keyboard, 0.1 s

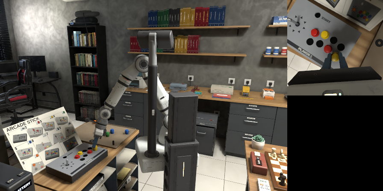R -311 646 1183, -34 94 -5, -15 0 99, 23. Base. Camera 1533, 0 27 96, 100 0 0

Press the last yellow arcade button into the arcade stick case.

> a1 f6 x22
